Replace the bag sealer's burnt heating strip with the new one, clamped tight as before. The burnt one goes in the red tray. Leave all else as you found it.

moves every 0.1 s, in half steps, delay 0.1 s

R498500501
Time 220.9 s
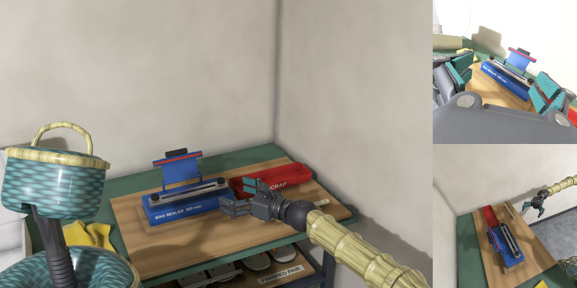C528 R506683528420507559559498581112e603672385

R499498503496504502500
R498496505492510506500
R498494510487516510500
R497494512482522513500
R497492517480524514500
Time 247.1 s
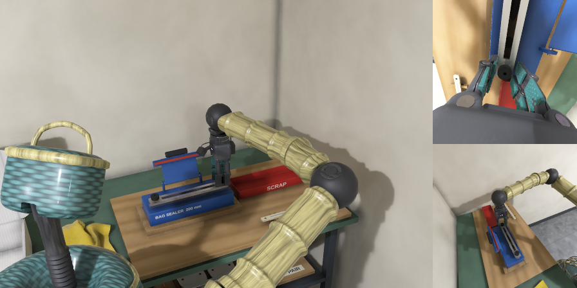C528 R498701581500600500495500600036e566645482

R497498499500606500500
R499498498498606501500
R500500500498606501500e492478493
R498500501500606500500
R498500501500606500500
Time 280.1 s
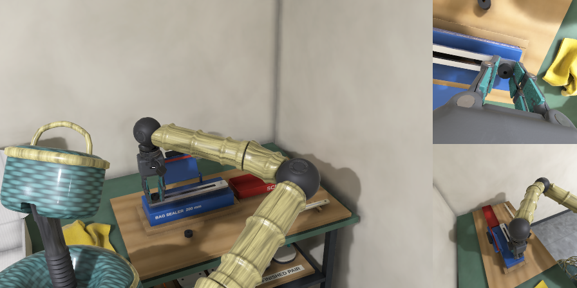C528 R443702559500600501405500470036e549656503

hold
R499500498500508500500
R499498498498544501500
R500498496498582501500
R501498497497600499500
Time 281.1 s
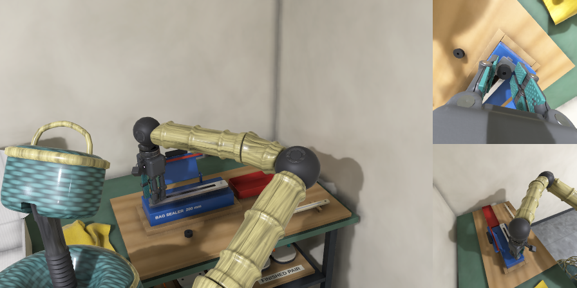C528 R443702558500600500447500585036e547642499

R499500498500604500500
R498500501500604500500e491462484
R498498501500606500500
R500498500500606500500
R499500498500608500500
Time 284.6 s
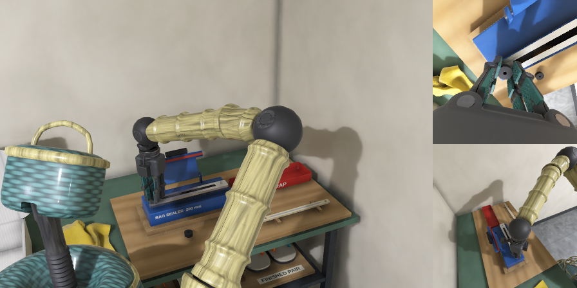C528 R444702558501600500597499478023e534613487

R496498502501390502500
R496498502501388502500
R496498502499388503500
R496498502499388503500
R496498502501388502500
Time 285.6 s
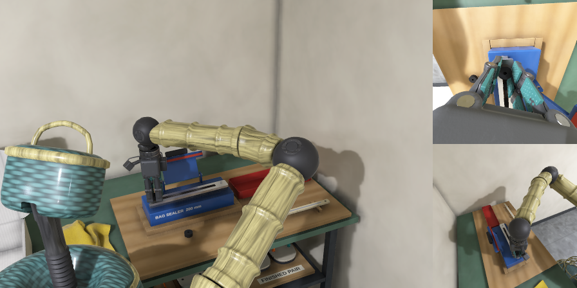C528 R444702558501600500476500597023e546639498

R496498502501394502500
R496498500501394502500
R498498501501394502500
R498498501501394502500
R498498501501394502500e507546515
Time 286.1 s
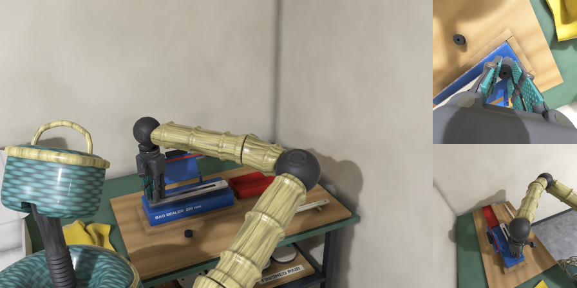C528 R444702558501600500406501533023e548649501

R498498501501392502500
R498498501501406502500
R498498501501446502500
hold
hold
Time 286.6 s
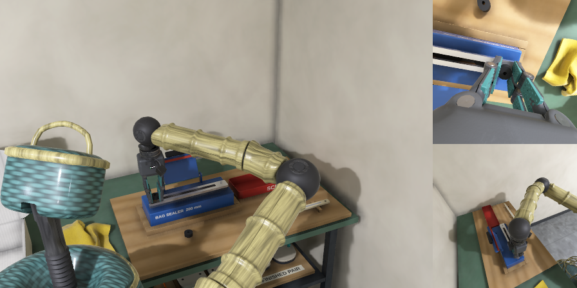C528 R443702558501600500404501470023e549656503

R498498501500500500513
hold
hold
hold
hold
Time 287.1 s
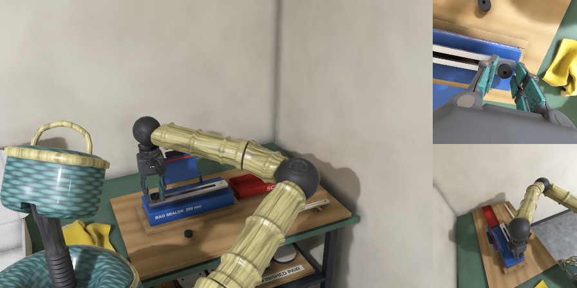C528 R443701558501600500404501470036e549656504

R499500498500530500500
R499500498500574500500
R500498500500600500500
R500498500498604501500e497468488
R498498501499606503500
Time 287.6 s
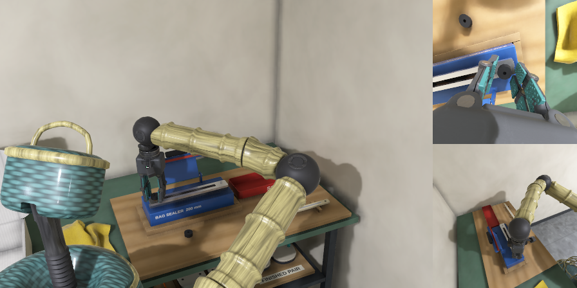C528 R443701558500600500406500535036e548649501

R500500500500606500500
R499500498500604500500e494466487
R497498499500604500500
R500500500500604500500
R500498500500604500500
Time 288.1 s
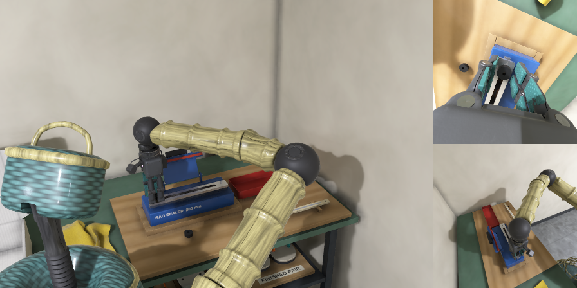C528 R443701558500600500478500597036e546639497

R497498499500604500500
R498498501498608501500e487462486
R500498500498608501500
R500500500500608500500
R499500498500610500500
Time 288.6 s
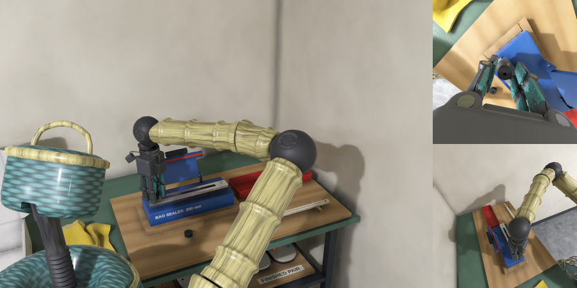C528 R443701558500600500570500571036e542627493

R499498498500610500500
R500498500500608500500
R498500501500610500500
R498498501500610500500
R500498500500610500500e465452477
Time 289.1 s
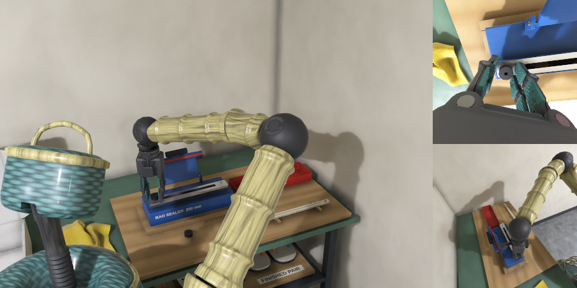C528 R443701558500600500597500475036e534613487

R500498500500614500500
R499500498498616501500
R497500499498616501500
R498500501499614498500
R500500500499614498500
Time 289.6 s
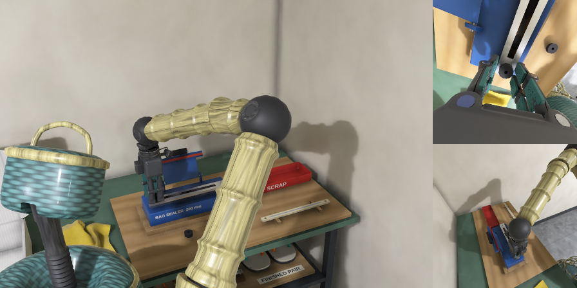C528 R443701558500600500523500403036e521599479

R499498498500596500500
R500498500500554500500
hold
hold
hold
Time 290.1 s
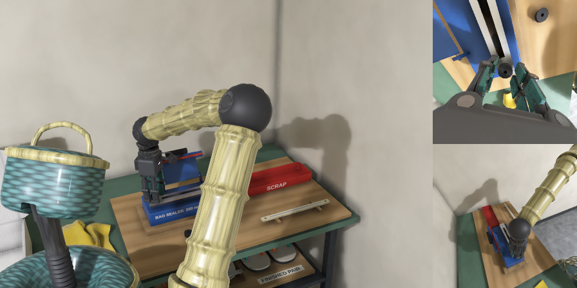C528 R443701558500600500478500402036e513593475

R499498498500500500481
hold
hold
hold
R497500499500480500500
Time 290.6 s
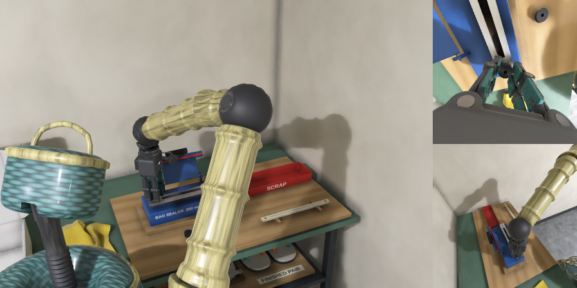C528 R443701558500600500478500402025e513592475

R499500498500436500500
R499500498500400500500
R499500498501386502500
R500500500501384502500
R498500501501382502500
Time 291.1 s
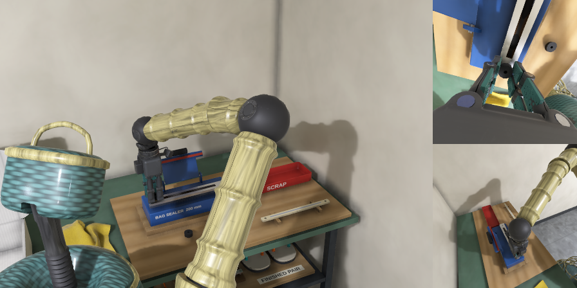C528 R443701558501600500559499420025e527604482

R499500503501384502500
R499500503501388502500
R499500503501390502500
R497500503501388502500
R497500503501390502500
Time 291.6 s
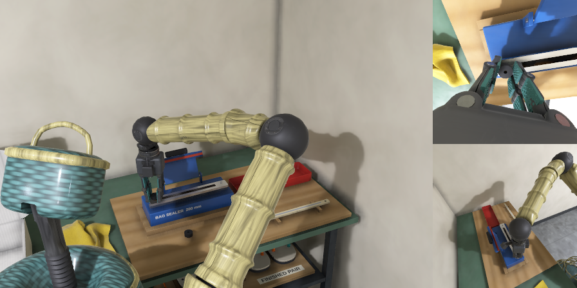C528 R444701558501600500599499513025e538619489

R497500503501390502500
R495500504501388502500
R495500504501390502500
R495500504501390502500
R495500503499392503500
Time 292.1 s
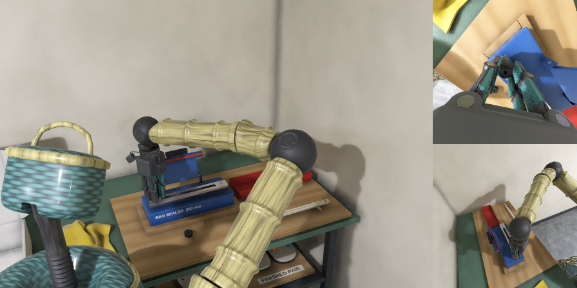C528 R444701558501600500540499592025e544632495

R495500503499392503500
R494500501501392502500
R494500501501394502500
R494500501499394503500e511548519
R493500499499394503500
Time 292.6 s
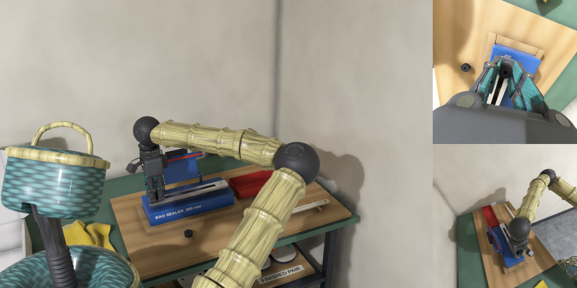C528 R444701558501600500445501583025e547643499

R495500498499394503500
R495500498501394502500
R495500498501394502500
R496500495501394502500e504542514
R497500497498400501500
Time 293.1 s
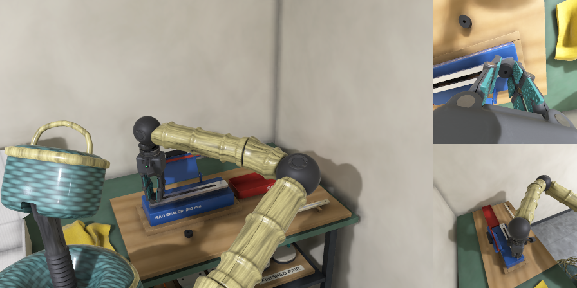C528 R444701559501600501400501499025e549653503

R498500496498434501500
R498500496498474501500
hold
hold
R500500500500500500500
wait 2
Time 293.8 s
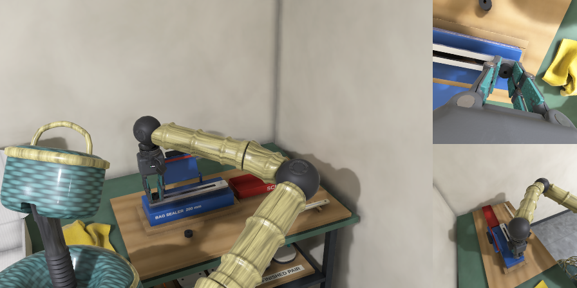C528 R443701559500600500405500470025e549656504

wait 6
R500500500500500500511
hold
hold
hold
R499500498500522500500
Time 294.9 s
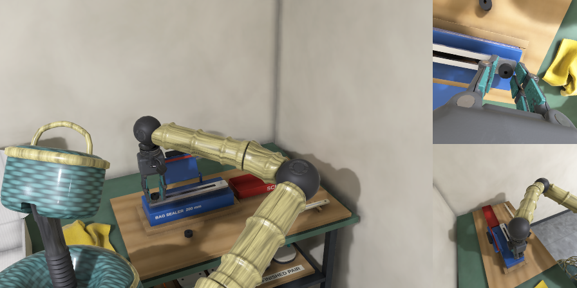C528 R444701559500600500405500470036e549656504

R498500496498562501500
R498500496498588501500
R499498498500600500500
R499498498500602500500e497470488
R498498501500604500500
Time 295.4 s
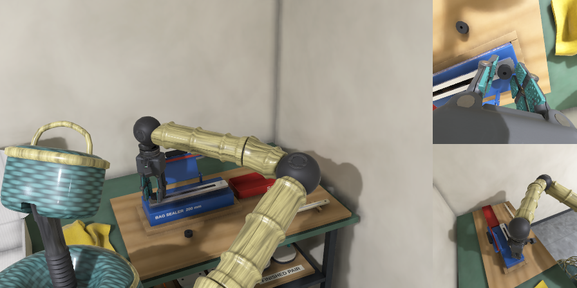C528 R443701558500600500411500545036e548649501

R498500501500606500500
R499500498500604500500
R499498498500604500500
R500498500498604501500e492466488
R498500501498606501500
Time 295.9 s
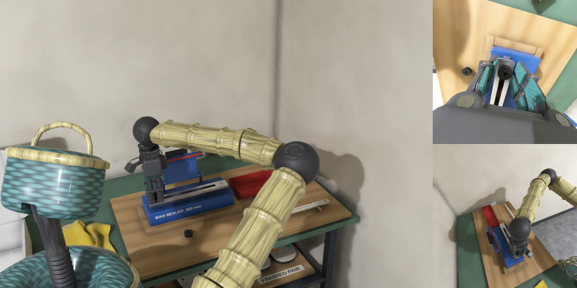C528 R443701558500600500489500599036e546639497

R498500501500606500500
R498498501500608500500
R500498500500610500500
R500500500500610500500
R499498498500610500500e480456481
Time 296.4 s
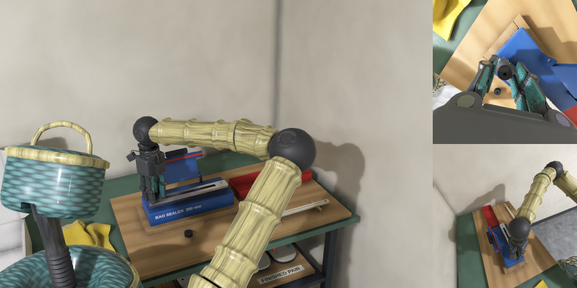C528 R443701558500600500579500561036e541626492

R499498498500610500500
R500500500500608500500
R498500501500610500500
R498498501500610500500
R498498501500612500500
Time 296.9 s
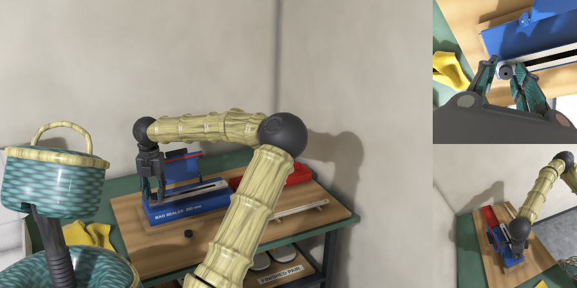C528 R443701558500600500593500463036e533612486

R499498498500612500500
R499498498500614500500
R498500501500616500500
R498500501500616500500
R500500500500610500500
